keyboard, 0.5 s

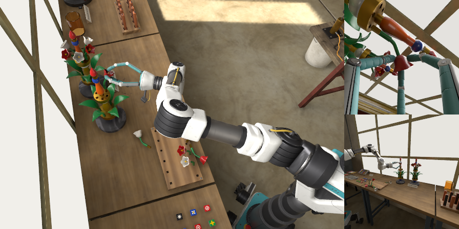R -266 951 733, -98 -3 18, 2 -100 -9, 27, tips 0 -22 199, 17 8 199, -17 8 199. Base. Camera 1289, 1 87 49, 100 -1 0

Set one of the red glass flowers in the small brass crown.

> a1 f8 w1 l1 x15
